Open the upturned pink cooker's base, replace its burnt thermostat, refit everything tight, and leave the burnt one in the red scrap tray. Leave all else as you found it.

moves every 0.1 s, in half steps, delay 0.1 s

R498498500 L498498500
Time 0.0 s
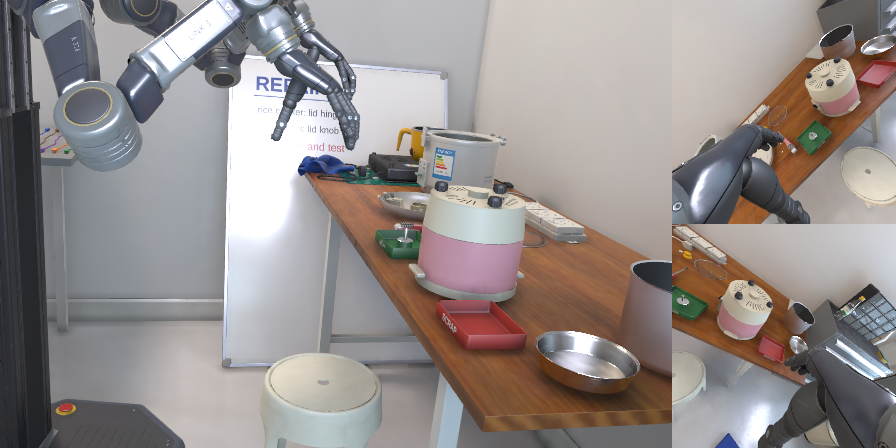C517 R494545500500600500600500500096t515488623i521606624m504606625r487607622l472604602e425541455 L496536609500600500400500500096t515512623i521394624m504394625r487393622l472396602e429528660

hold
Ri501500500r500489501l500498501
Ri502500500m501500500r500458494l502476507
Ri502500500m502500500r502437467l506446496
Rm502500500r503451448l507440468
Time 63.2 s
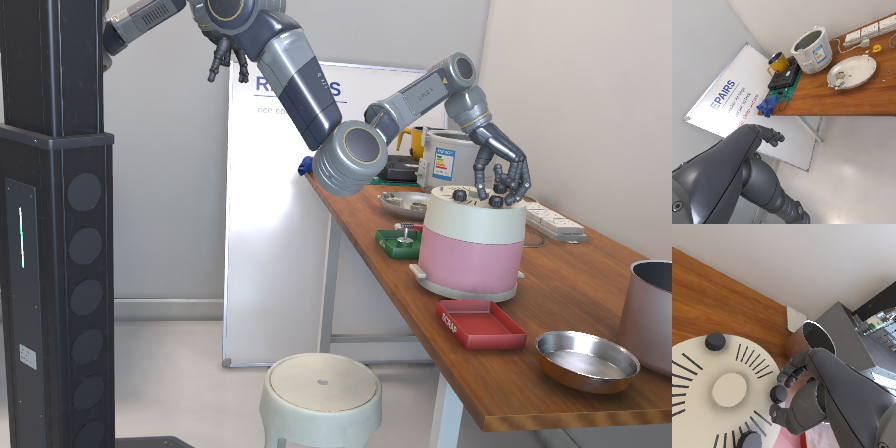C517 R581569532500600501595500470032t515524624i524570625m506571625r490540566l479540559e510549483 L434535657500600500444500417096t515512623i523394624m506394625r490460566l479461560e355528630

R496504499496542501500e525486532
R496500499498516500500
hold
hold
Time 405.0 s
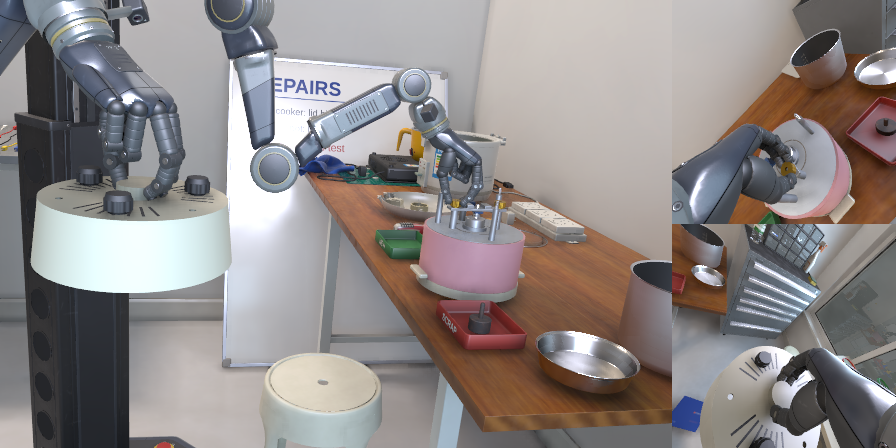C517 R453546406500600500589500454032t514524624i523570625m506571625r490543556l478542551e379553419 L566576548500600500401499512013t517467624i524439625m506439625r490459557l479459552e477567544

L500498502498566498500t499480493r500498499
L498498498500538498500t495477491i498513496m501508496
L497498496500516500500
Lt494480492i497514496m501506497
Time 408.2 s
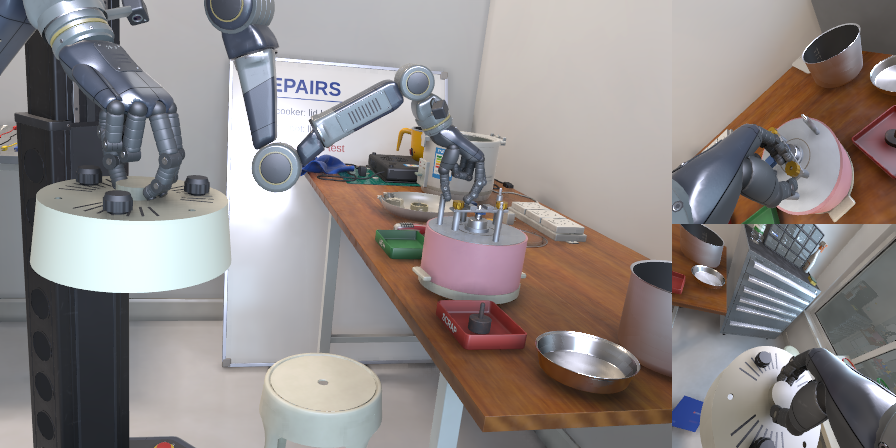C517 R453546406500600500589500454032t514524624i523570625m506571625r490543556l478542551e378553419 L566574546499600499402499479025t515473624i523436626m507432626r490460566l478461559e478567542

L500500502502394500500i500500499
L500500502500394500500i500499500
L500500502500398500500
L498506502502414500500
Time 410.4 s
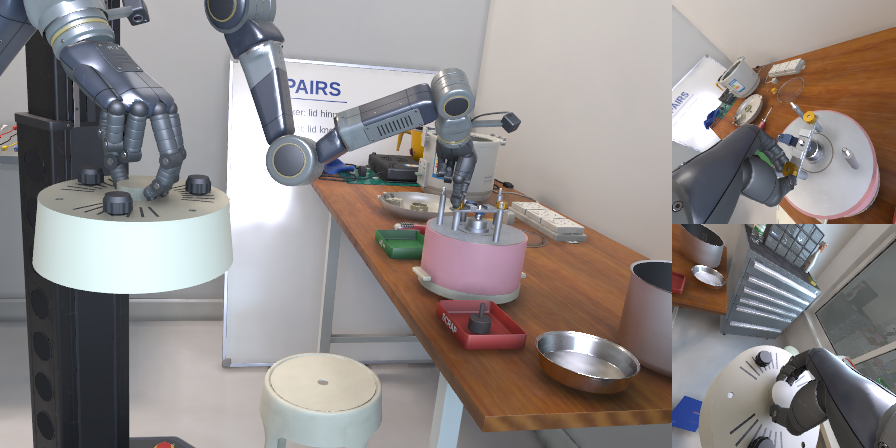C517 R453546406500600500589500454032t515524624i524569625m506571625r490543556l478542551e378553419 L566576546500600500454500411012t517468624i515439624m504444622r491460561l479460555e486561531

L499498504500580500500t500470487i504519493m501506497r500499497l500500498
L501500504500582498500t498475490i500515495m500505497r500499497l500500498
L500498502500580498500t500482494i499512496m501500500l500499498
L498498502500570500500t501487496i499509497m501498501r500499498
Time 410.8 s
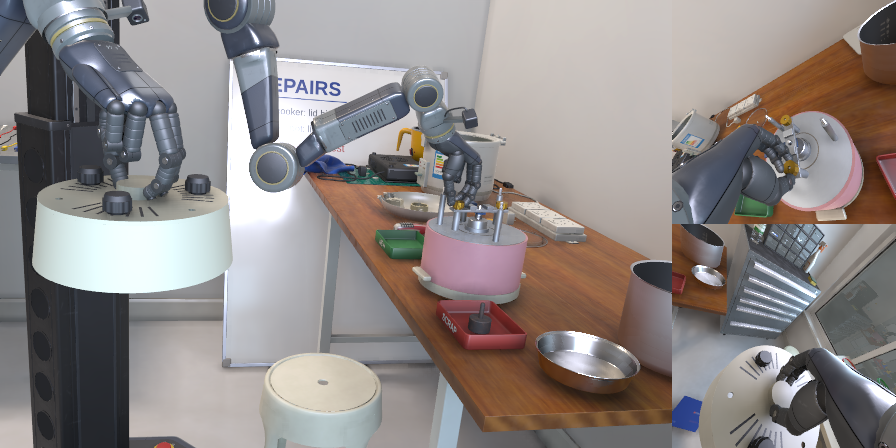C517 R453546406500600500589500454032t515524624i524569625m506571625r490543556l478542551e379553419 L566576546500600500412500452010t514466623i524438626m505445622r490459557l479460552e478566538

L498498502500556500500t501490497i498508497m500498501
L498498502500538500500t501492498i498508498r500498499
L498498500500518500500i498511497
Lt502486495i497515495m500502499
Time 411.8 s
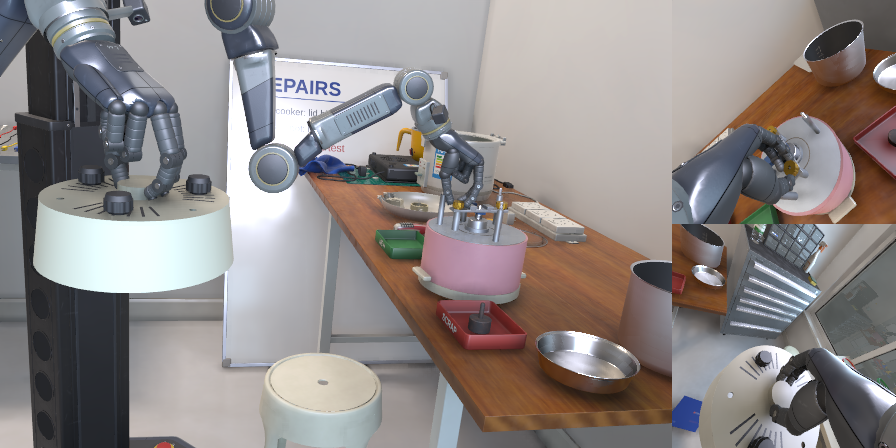C517 R453546406500600500589500454032t515524624i524569625m506571625r490543556l478542551e379553419 L566576547500600500401500487013t514468624i525436626m505443623r490457556l478459551e476567542

L498500500t500504500i499497500m500496500
Lt500503500m500496500
Li500497500m500497500
Lm500498500
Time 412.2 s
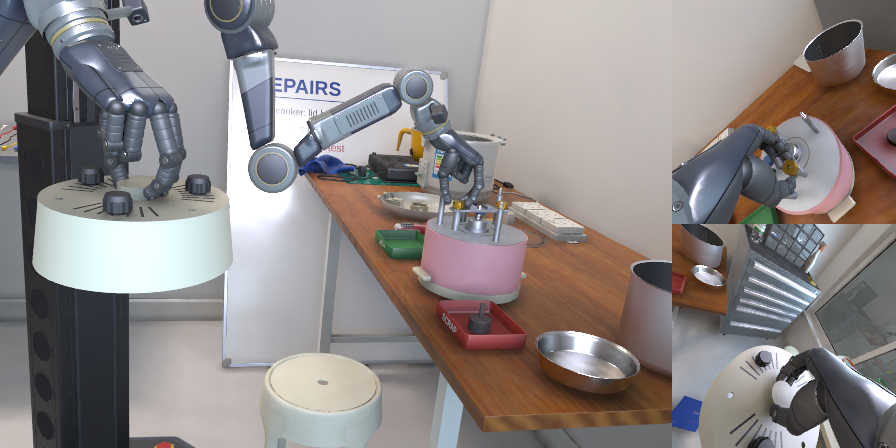C517 R453546406500600500589500454032t515524624i524569625m506571625r490543556l478542551e379553419 L566576546500600500401500487019t513471624i524434626m505439623r490457556l478459551e476567542

hold
Li501497500
Li501496500m500501500
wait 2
Rt502527491i498488497
hold
Li501496501
hold
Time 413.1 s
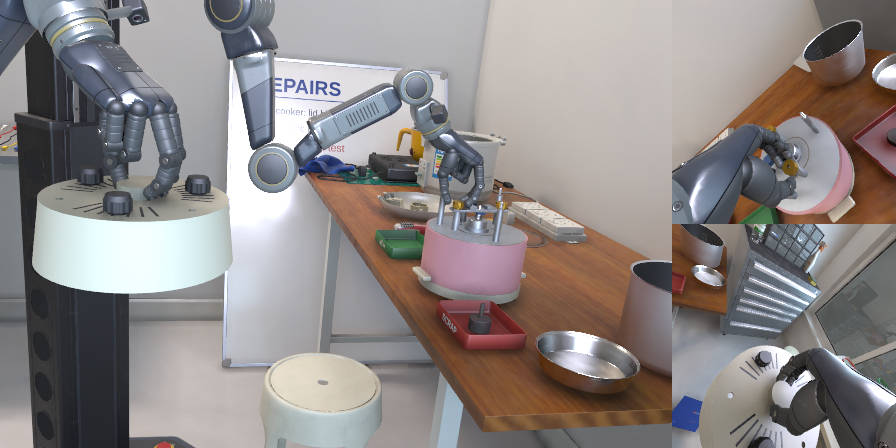C517 R453546406500600500589500454032t515524624i524569625m506571625r490543556l478542551e379553419 L566576546500600500401500487021t513471624i524433625m505438623r490457556l478459551e476567542

L500500500498498500500t502499500i499499500m501497502r500503510l501502509
L504500497498494500500t502493499i499503500m501499501r500503509l501502507
L504500497500482500500t502487497i499506499m500503500r500501504l500501503
L502496498502468500500t500502501i500501501m500498501r500500502l500500502
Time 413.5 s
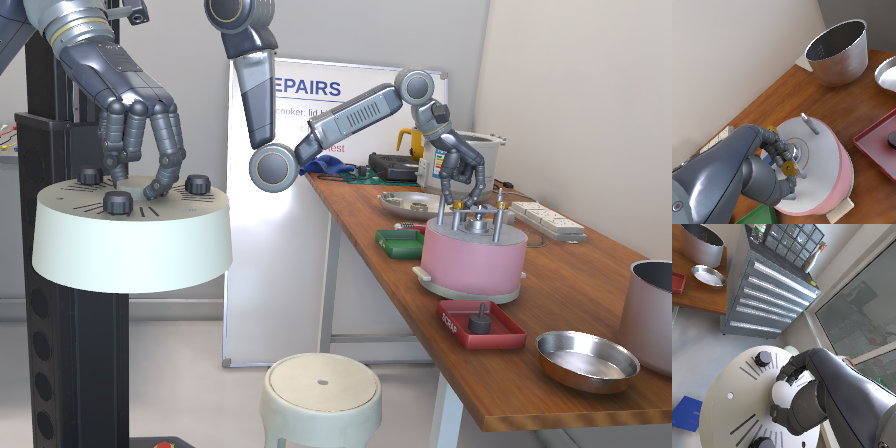C517 R453546406500600500589500454032t515524624i524569625m506571625r490543556l478542551e379553419 L567576546499600499401499484018t515469624i524435625m506437624r490460564l479461558e476567541

L500492500500450500500t501504501r500500502
L500490500500432500500t502504501
L500490500500424500500
L500494500502422500500t500500499
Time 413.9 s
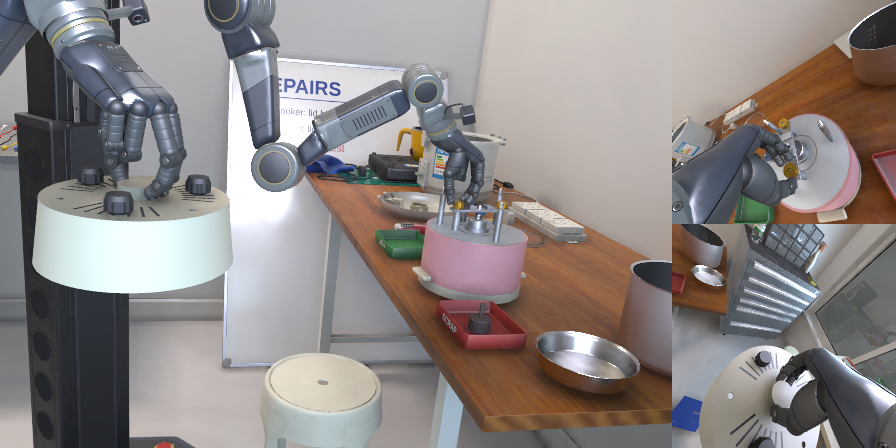C517 R453546406500600500589500454032t515524624i524569625m506571625r490543556l478542551e379553419 L567575546499600499417499445023t515472625i524435626m506434625r490460566l479461559e478566538

L498498502502420500500t500499500
L498498502500420500500
L498502502500428500500
L498510500500444500500
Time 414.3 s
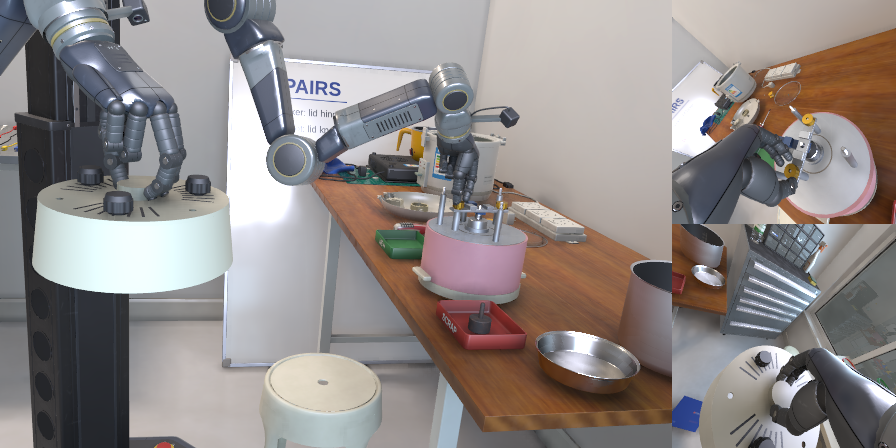C517 R453546406500600500589500454032t515524624i524569625m506571625r490543556l478542551e379553419 L567574546500600500462500408022t515472625i524435626m506434625r490460566l479461559e487561531

L498512502500464500500
L498506502500484500500
L498500502
hold
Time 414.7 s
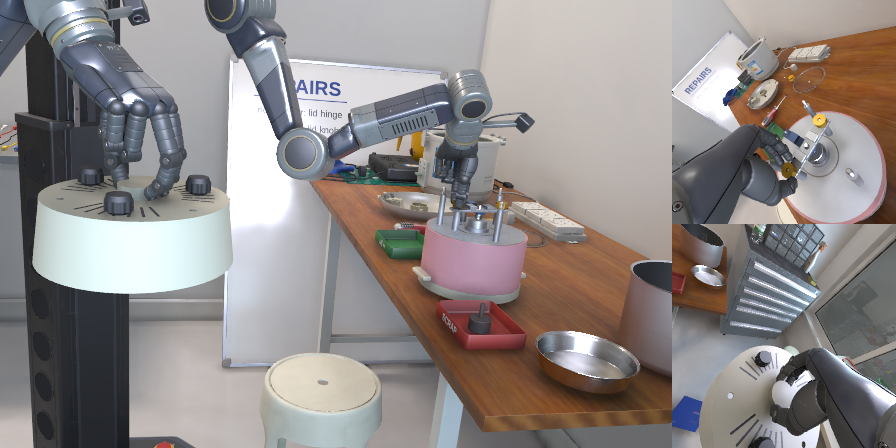C517 R453546406500600500589500454032t515524624i524569625m506571625r490543556l478542551e379553419 L567576546500600500484500401022t515472625i524435626m506434625r490460566l479461559e491557527

hold
Lt500495500i500505500m500505500
hold
Lt500495499i500504499m500502499
Lt501484495i499507497m500504497r500500498l500500498
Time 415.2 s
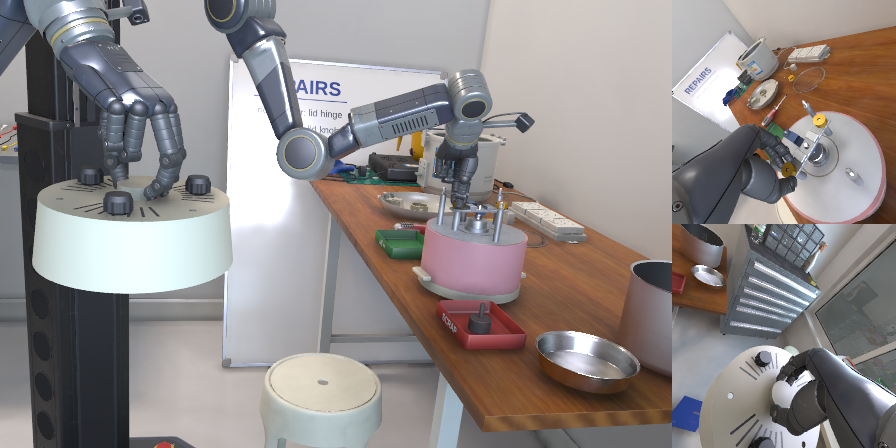C517 R453546406500600500589500454032t515524624i524569625m506571625r490543556l478542551e378553419 L567576545500600500483500401017t515470625i524438626m506438626r490460566l479461559e491557527

L498500502500512500500t502477491i498511496m500508496r500500497
L498498502500534500500t502480492i498509496m500507497l501500497
L498498502500556500500t502479492i498510496m500507497r500500497
L498498502498574498500t502477491i498512495m500509496r500500497l501499498
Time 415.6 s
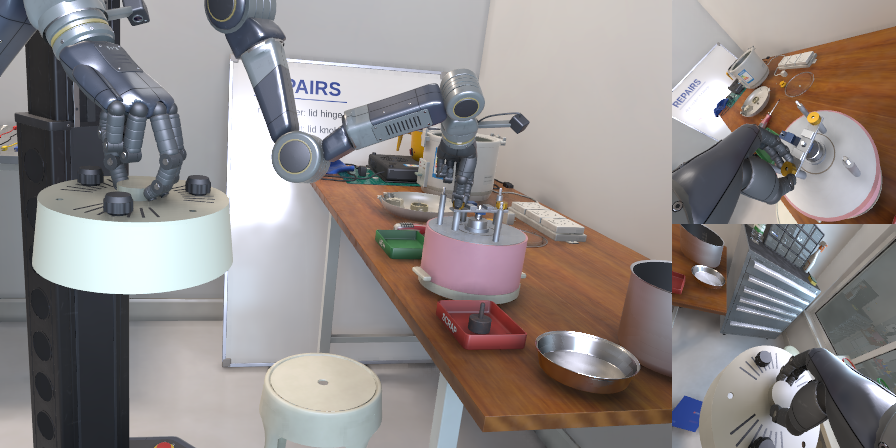C517 R453546406500600500589500454032t515524624i524569625m506571625r490543556l478542551e378553419 L567576545499600500467500406014t516467624i524439625m506438624r491460563l479461557e489559529

L498498502498582498500t502475490i498513496m499510496l500500498
L498498502500584500500t501476490r499500497l500500498
L500498502500584500500t499481493i498510497m500507497l500500498
L498498502500584500500m501506497r500499497l500499498
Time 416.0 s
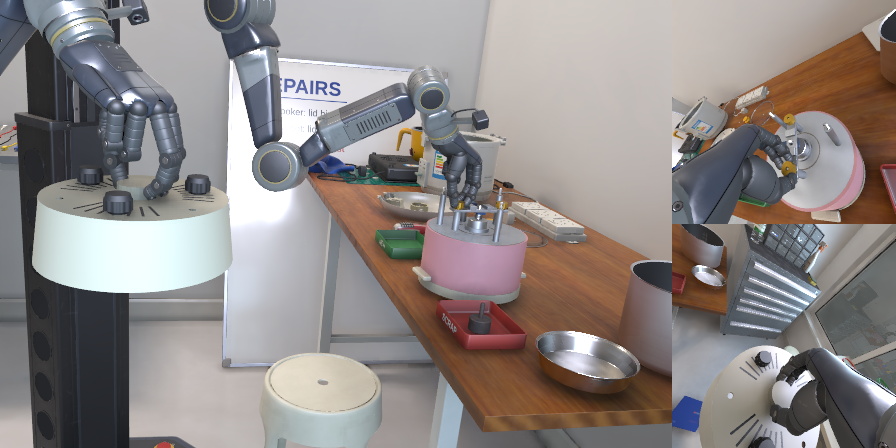C517 R453546406500600500589500454032t515524624i524569625m506571625r490543556l478542551e379553419 L566576545499600500419499442013t518467624i524439625m505439624r490460559l479460554e479565536

L498498502500576498500r500499498l500499498
L498498502500562498500t497484494i498509497m500505498l500499498
L500498500500542500500r500499499
L500498500t497482493i498511496l500499499
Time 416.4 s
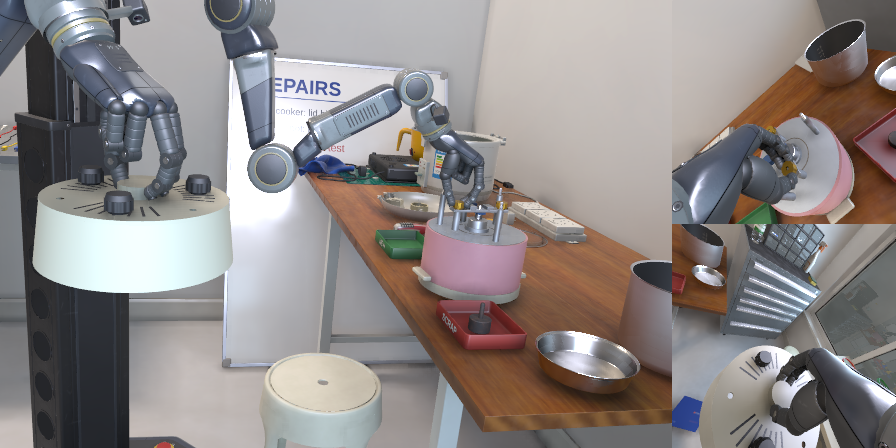C517 R453546406500600500589500455032t515524624i524569625m506571625r490543556l478542551e379553419 L566576546500600500401500485013t518467624i524438625m506439624r490459557l478459552e476567541

Lt497478491i498513495m501507497r500499499
Lt497475490i498514495m501508497r499499499
Lt497474489m500509496r499498499
hold
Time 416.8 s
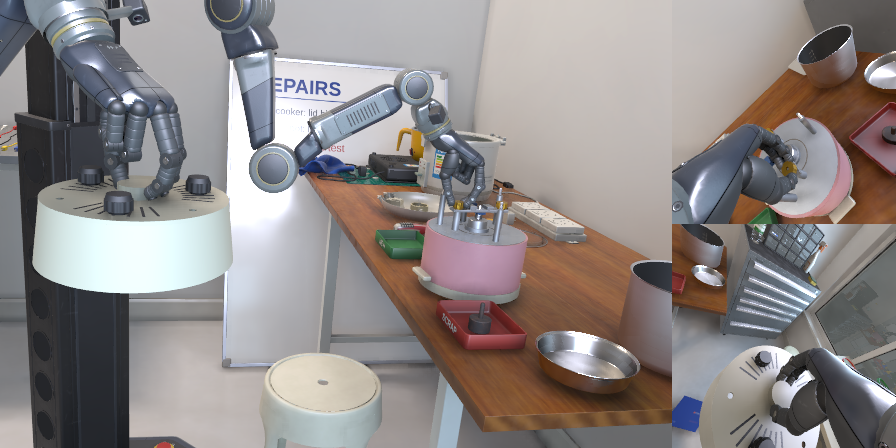C517 R453546406500600500589500454032t515524624i524569625m506571625r490543556l478542551e379553419 L567576546500600500400500493013t518467624i524439625m506440624r490458556l478458551e476567542

Lt497475490i497513495m500508496
L498498502498514500500
L498498502498536500500t497477491i498512496m501507497
L498498502500550500500t496478491i498512496
L498498500500550500500t496479492
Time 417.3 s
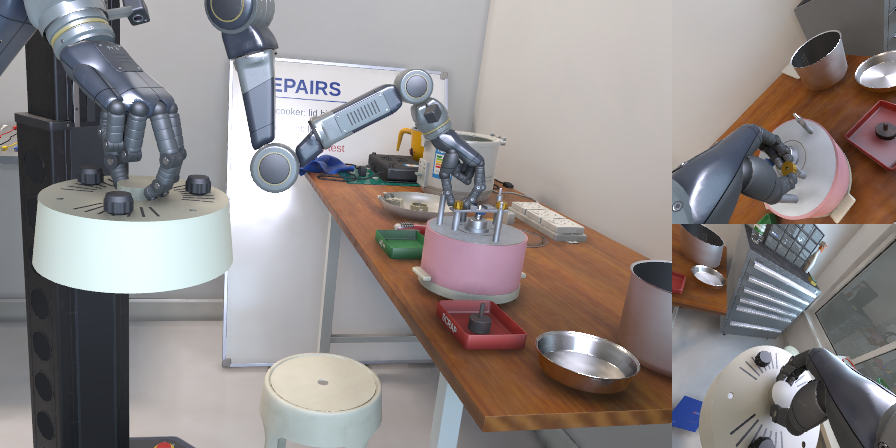C517 R453546406500600500589500454032t515524624i524569625m506571625r490543556l478542551e379553419 L566576546500600500400500505013t518467624i524439625m505439624r490457556l478458551e477567542

L498498500500544500500t494480492m501505498
L498498498498536500500t491481492
L497498496498524500500t489482493m501502499
L497498496500514500500t487483493
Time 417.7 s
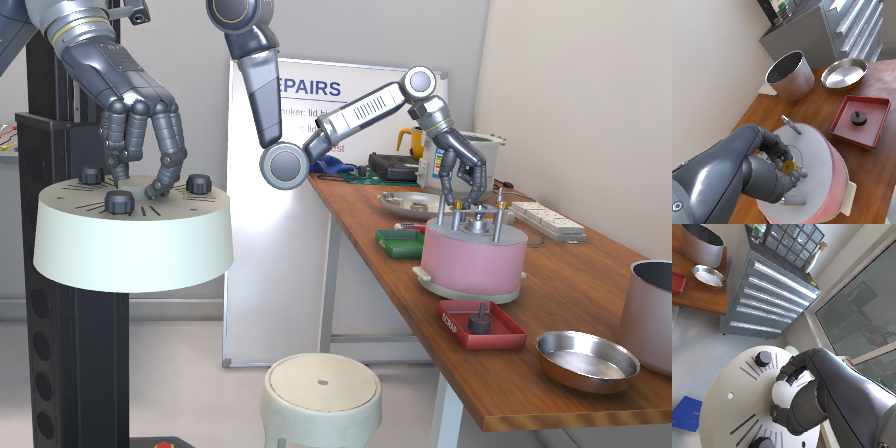C517 R453546406500600500589500455032t515524624i524569625m506571625r490543556l478542551e379553419 L567576546500600500407500536012t522466624i524437626m505442624r490457556l478458551e480566544

Lt486482493
hold
hold
Lt493491497i499507498m501501499
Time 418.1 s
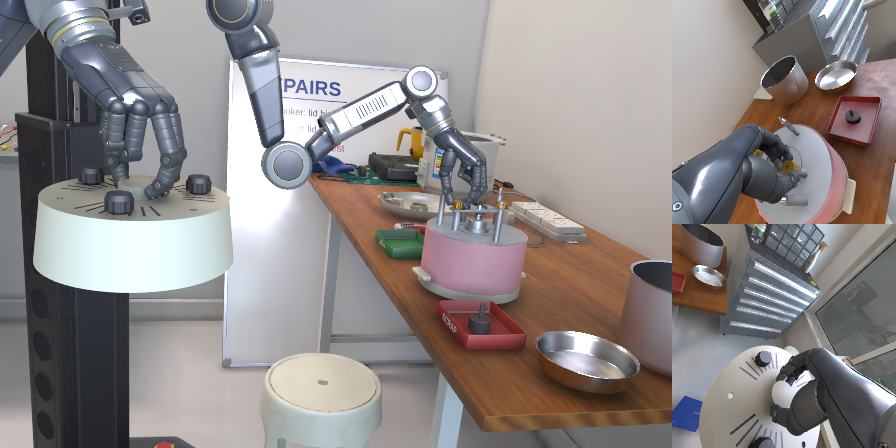C517 R453546406500600500589500455032t515524624i524569625m506571625r490543556l478542551e379553419 L567576546500600500409500540012t522466624i524437626m505442624r490457556l478458551e481566544

Lt501500500i500500501m500499500
L497498496t500501500i500498500m500498500
Lt499502500i500497500m500497501
Lt499502499i500497499m500497500
Lt499501500i500498500
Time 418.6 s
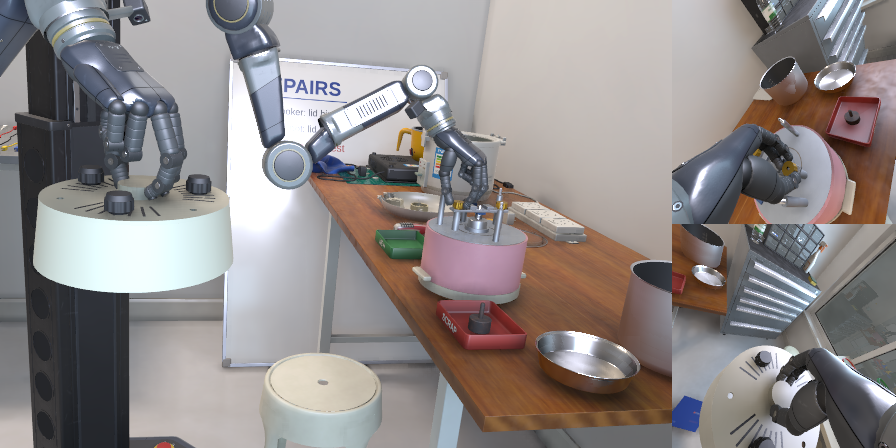C517 R453546406500600500589500454032t515524624i524569625m506571625r490543556l478542551e379553419 L567576546500600500409500541016t523469624i524435626m505440624r490457556l478458551e481566544

hold
hold
L498494502
L498486502
L498472502
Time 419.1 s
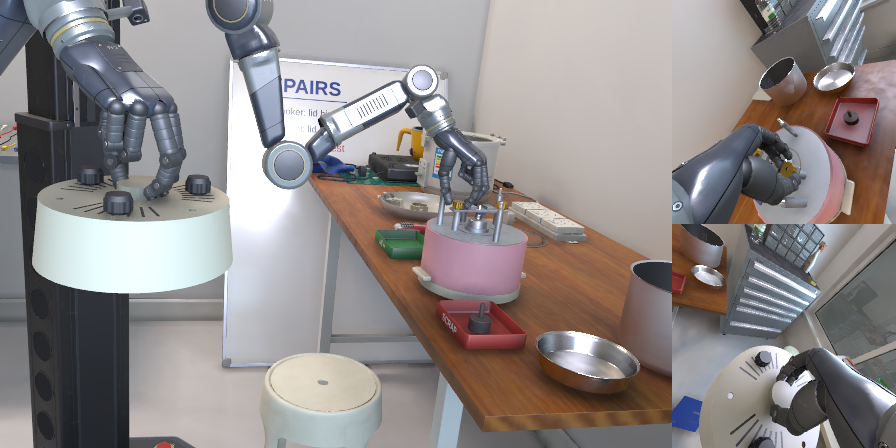C517 R453546406500600500589500454032t515524624i524569625m506571625r490543556l478542551e378553419 L567576546500600500409500541020t522470624i524433626m505437624r490457556l478458551e482565544

L498456502t498501500i500501500m500499501r500502502l500501502
L491442497t496502500m501498501r500501504l500501503
L478434491500504500500t495502500m501498501r500502507l501502506
L456434478500510500500t496501500m501498500l501501504
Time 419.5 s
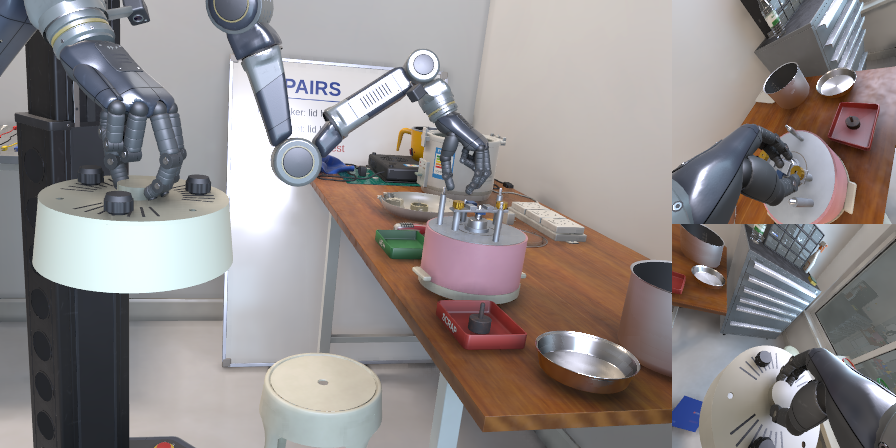C517 R453546406500600500589500454032t515524624i524569625m506571625r490543556l478542551e379553419 L566567545500600500409500541021t520471624i524433626m505437624r490458558l478459553e486564544

L428444465500516500500t497501500m501498500r500500503l500500503
L425460463500518502500r500500502l500500502
L445474474498514502500r500500502
L463482482498508502500
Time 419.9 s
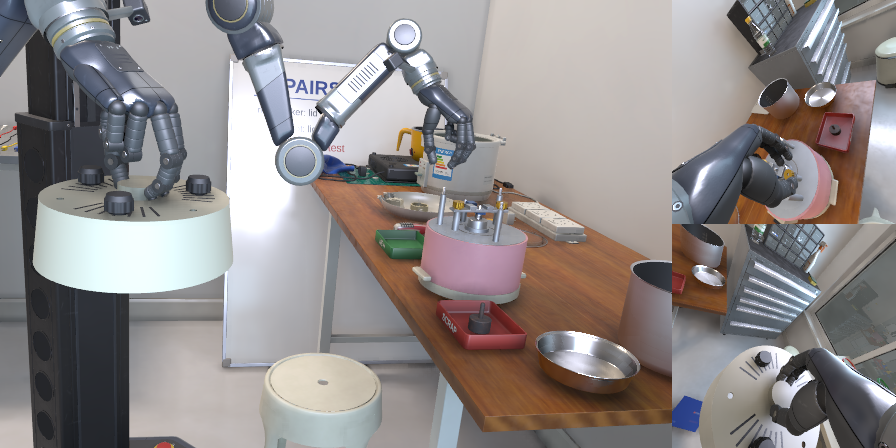C517 R453546406500600500589500454032t515524624i524569625m506571625r490543556l478542551e379553419 L554555539500600500414500550023t516472624i524434626m506434625r490459563l478460557e487563543

L470486487500506502500r500500502l501500501
L472486486500508500500e499502504
L472482486500508498500r500501501e500504540
L465480485500508500500l500501501e500504577
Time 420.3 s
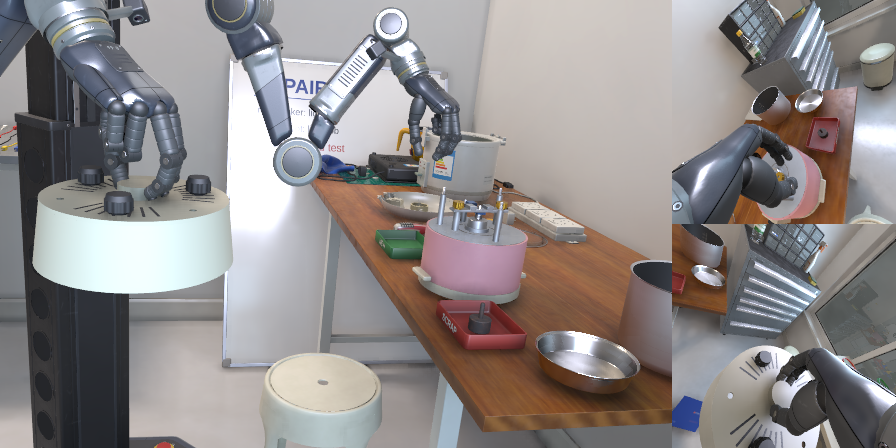C517 R453546406500600500589500454032t515524624i524569625m506571625r490543556l478542551e379553419 L547552535500600500416500555023t515472624i524434626m507434625r490459565l478460559e486563543

L459480482498508502500e500500591
L454480479498510502500e503492587
L454480479498512500500e509488573
L460482480498510500500e510486553
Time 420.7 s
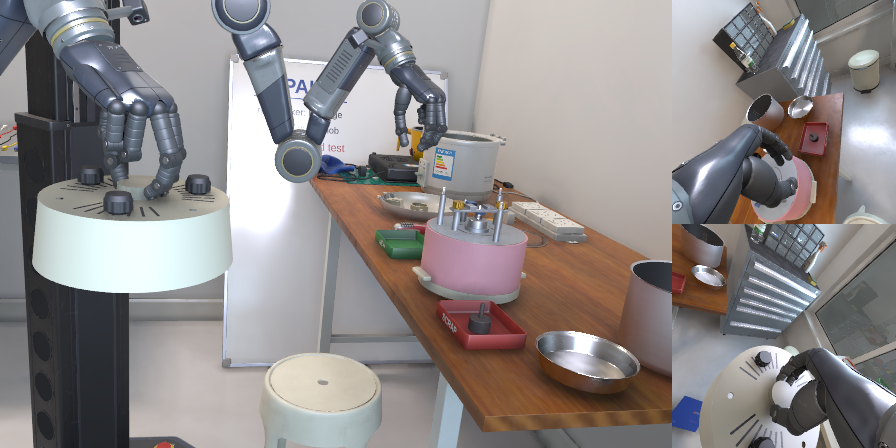C517 R453546406500600500589500454032t515524624i524569625m506571625r490543556l478542551e378553419 L540548531500600500420500560023t515472624i524434626m507434625r490460566l478461560e487563560

L471486484500506500500e510486537
L485492492500504500500e507490519
hold
hold
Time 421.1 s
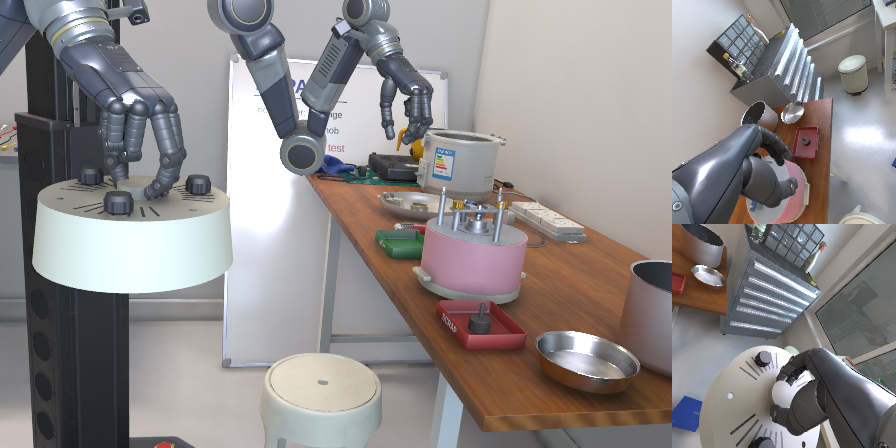C517 R453546406500600500589500454032t515524624i524569625m506571625r490543556l478542551e379553419 L532544527500600500424500565023t515472624i524434626m507434625r490460566l478461560e488561569

L498498502
hold
B500500503
B500500509
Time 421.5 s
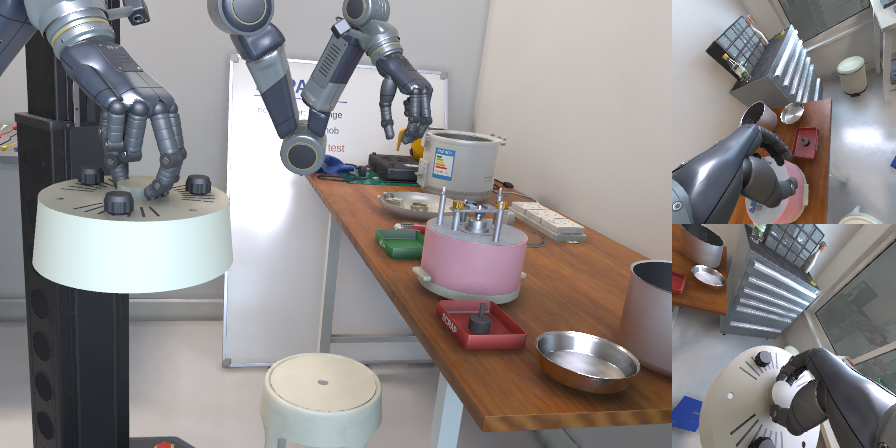C517 R453546406500600500589500455032t515524624i524569625m506571625r490543556l478542551e379553419 L532544527500600500424500565023t515472624i524434626m507434625r490460566l478461560e488561569

B500500516
B500500523
B500500529
B500500535
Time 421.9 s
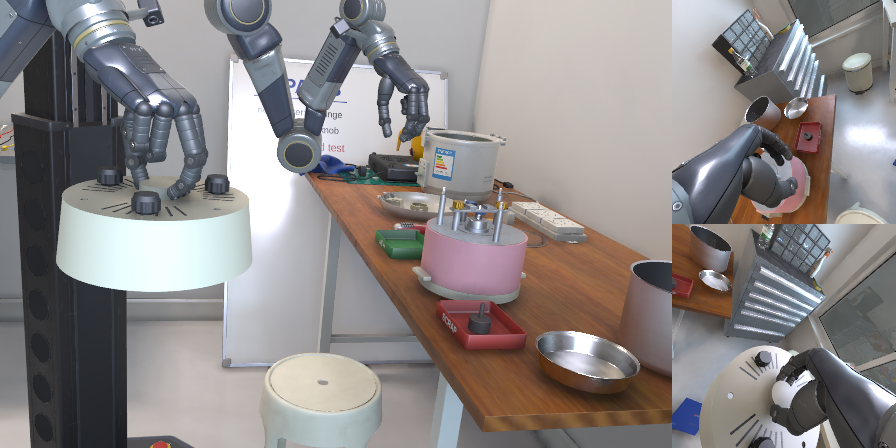C517 R459546408500600500591500460032t515524624i524569625m506571625r490543556l478542551e383553418 L531544534500600500420500561023t515472624i524434626m507434625r490460566l478461560e486561572

B500500541
B500500547
B500500552
B500500557
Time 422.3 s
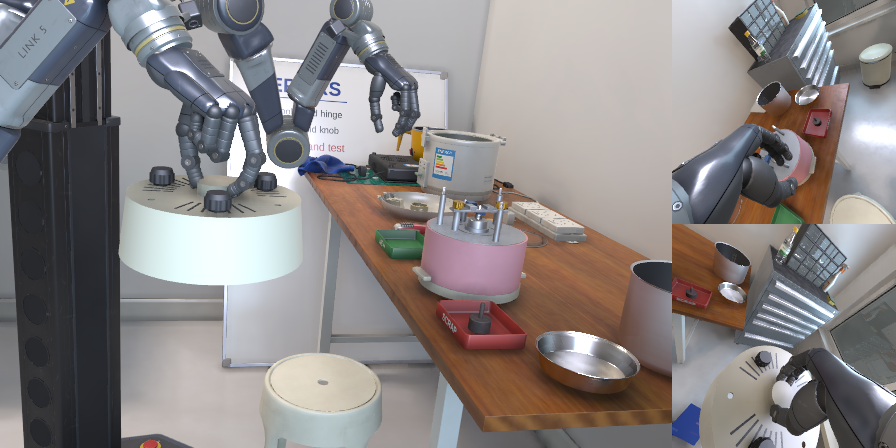C517 R473546416500600500596500472032t515524624i524569625m506571625r490543556l478542551e396553415 L528544550500600500413500550023t515472624i524434626m507434625r490460566l478461560e479561581

B500500561
B500500566
B500500570
B500500573
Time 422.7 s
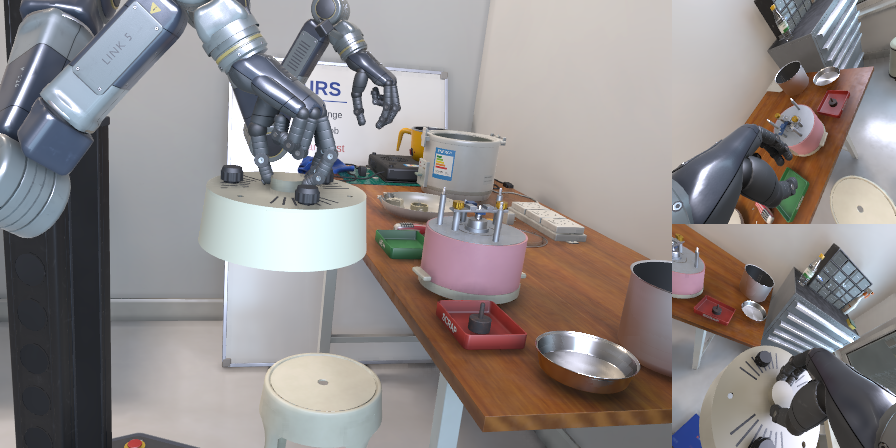C517 R492546430500600500600500491032t515524624i524569625m506571625r490543556l478542551e415553415 L520544572500600500405500532023t515472624i524434626m507434625r490460566l478461560e466561593

B500500576
B500500579
B500500581
B500500582
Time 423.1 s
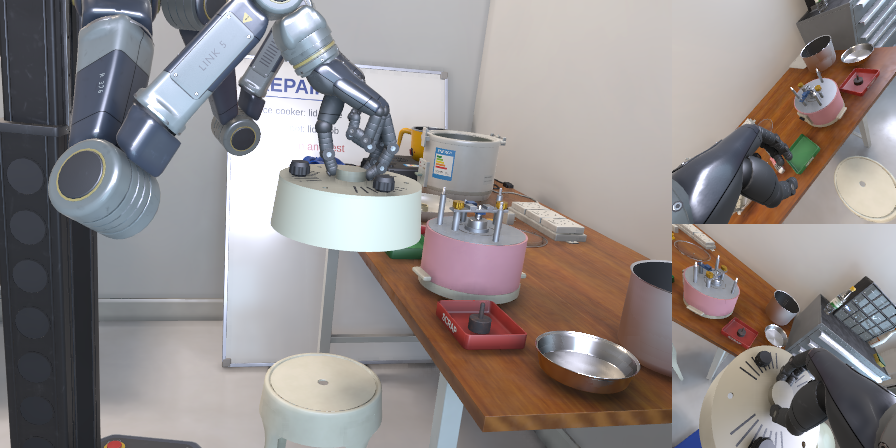C517 R511546452500600500599500514032t515524624i524569625m506571625r490543556l478542551e439553419 L505544597500600500400500509023t515472624i524434626m507434625r490460566l478461560e448561605

B500500583
B500500584
B500500584
B500500584
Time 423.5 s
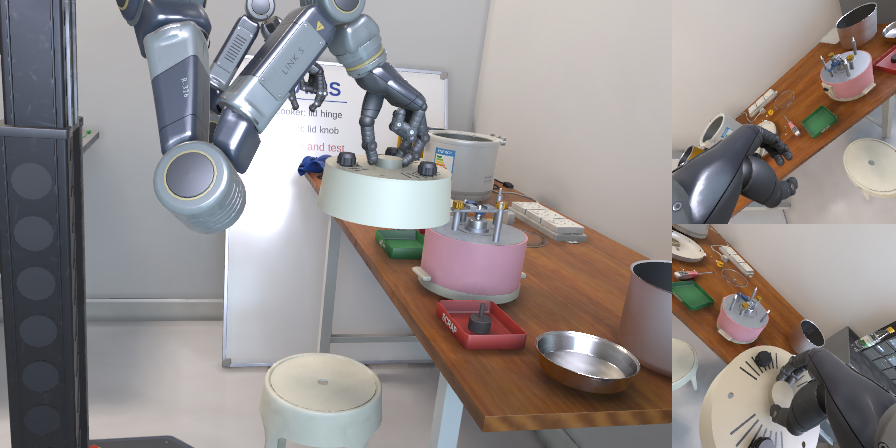C517 R524546481500600500592500539032t515524624i524569625m506571625r490543556l478542551e464553430 L482544619500600500401500483023t515472624i524434626m507434625r490460566l478461560e425561612

B500500583
B500500581
B500500578
B500500576
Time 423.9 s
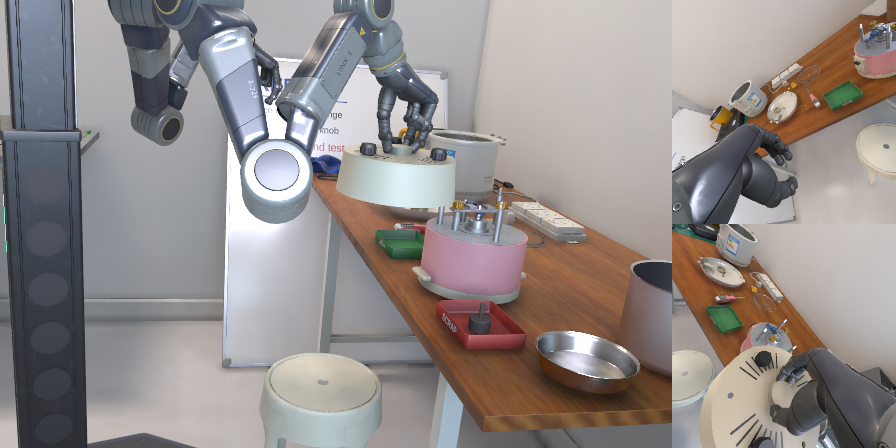C517 R530546511500600500579500561032t515524624i524569625m506571625r490543556l478542551e484553447 L455544634500600500409500459023t515472624i524434626m507434625r490460566l478461560e401561613

B500500573
B500500569
B500500565
B500500561
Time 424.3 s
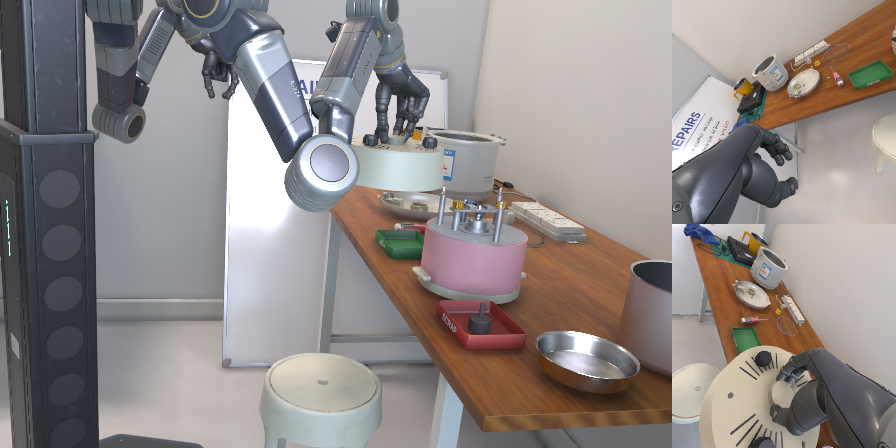C517 R529546538500600500564500577032t515524624i524569625m506571625r490543556l478542551e499553466 L429544642500600500420500440023t515472624i524434626m507434625r490460566l478461560e381561609

B500500557
B500500551
B500500546
B500500540
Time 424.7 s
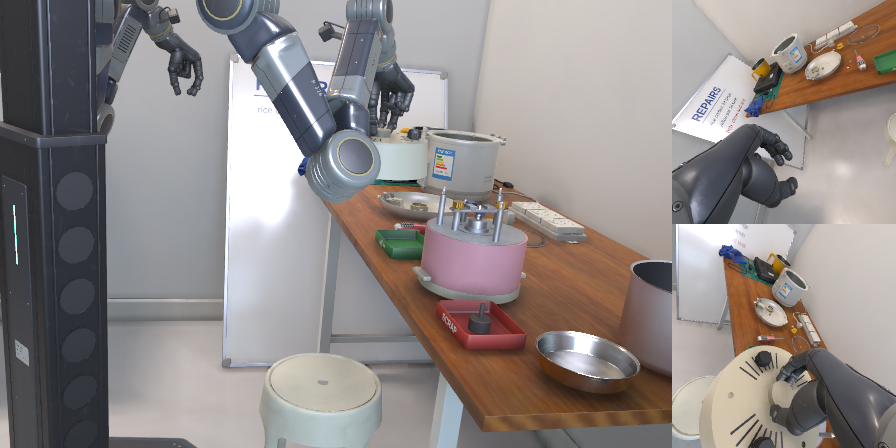C517 R525546557500600500551500586032t515524624i524569625m506571625r490543556l478542551e507553482 L408544644500600500431500428023t515472624i524434626m507434625r490460566l478461560e365561603

B500500534
B500500528
B500500522
B500500515
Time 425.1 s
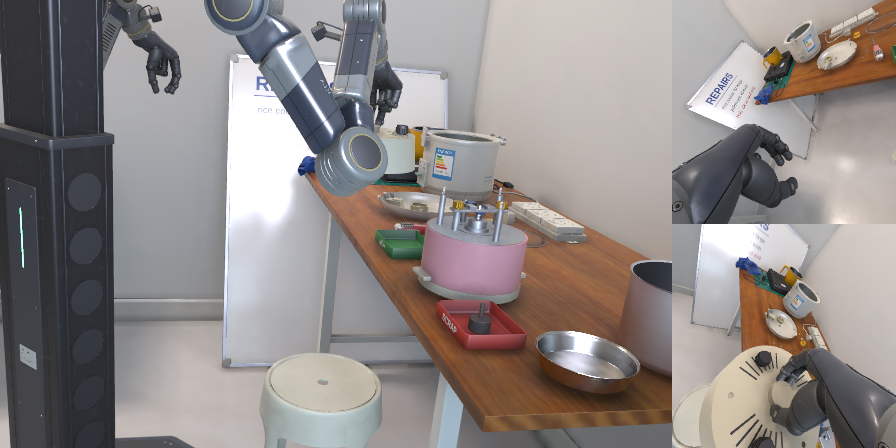C517 R520546569500600500542500591032t515524624i524569625m506571625r490543556l478542551e510553493 L396544643500600500438500421023t515472624i524434626m507434625r490460566l478461560e357561598

B500500508
hold
hold
R511498494500502500500
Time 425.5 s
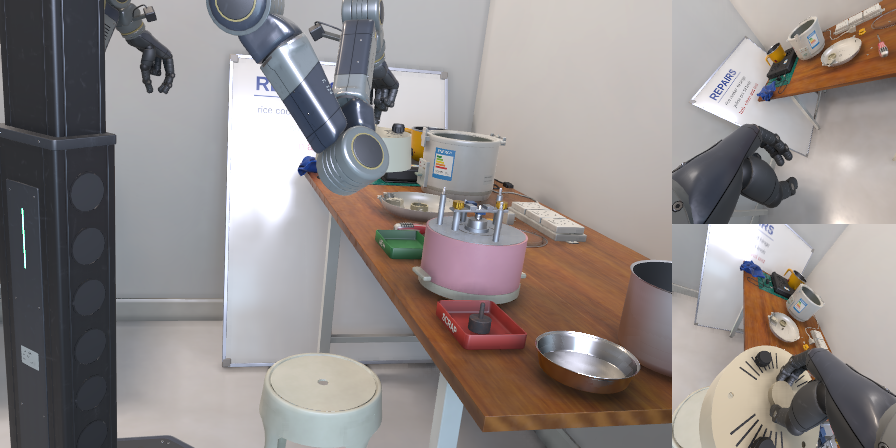C517 R519546571500600500540500592032t515524624i524569625m506571625r490543556l478542551e511553496 L393544643500600500440500420023t515472624i524434626m507434625r490460566l478461560e354561596

R526500488500504500500
R551500478500508500500
R572502469500512500500
R588502464502514500500
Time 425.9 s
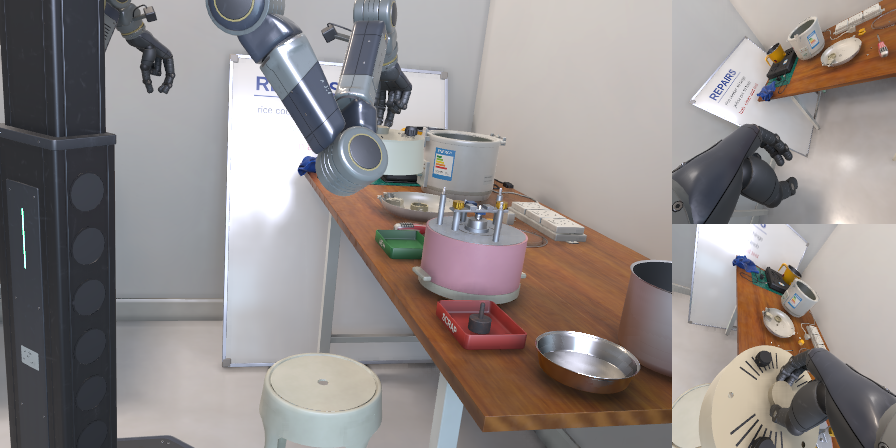C517 R528546568500600500544500590032t515524624i524569625m506571625r490543556l478542551e510553494 L393544643500600500440500420023t515472624i524434626m507434625r490460566l478461560e354561596

R597502461502514500500e504488475
R601502460500516500500e510484476
R601504458500516498500e513482482
R599504460500516498500e514482486
